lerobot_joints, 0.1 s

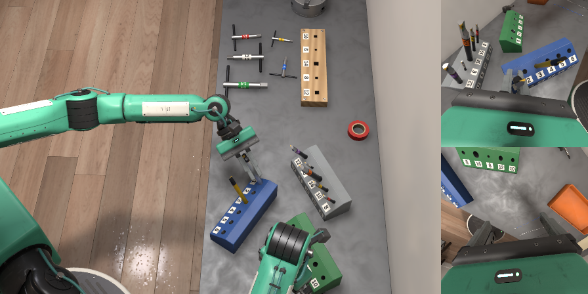R joints 44 73 -23 106 83 -115 24, 490 -514 238, 0 0 -100, 0 -100 0, 110. L joints 64 -2 -62 50 -79 61 -83, 691 -209 96, -9 -83 -55, -92 28 -27, 11. Torso joints 612. Camera 103 -824 1573, 33 42 -84, 75 -66 -4
{"right_j1.pos": 44.1, "right_j2.pos": 72.8, "right_j3.pos": -22.5, "right_j4.pos": 105.7, "right_j5.pos": 83.4, "right_j6.pos": -114.9, "right_j7.pos": 23.8, "right_grip.pos": 100, "left_j1.pos": 64.2, "left_j2.pos": -2.5, "left_j3.pos": -62.4, "left_j4.pos": 49.9, "left_j5.pos": -79.4, "left_j6.pos": 60.5, "left_j7.pos": -82.8, "left_grip.pos": 10, "t1.pos": 612.4}

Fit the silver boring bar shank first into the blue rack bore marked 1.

{"right_j1.pos": 44.1, "right_j2.pos": 72.8, "right_j3.pos": -22.5, "right_j4.pos": 105.7, "right_j5.pos": 83.4, "right_j6.pos": -114.9, "right_j7.pos": 23.8, "right_grip.pos": 100, "left_j1.pos": 64.0, "left_j2.pos": -2.9, "left_j3.pos": -62.3, "left_j4.pos": 49.0, "left_j5.pos": -79.4, "left_j6.pos": 60.3, "left_j7.pos": -83.5, "left_grip.pos": 0, "t1.pos": 612.5}
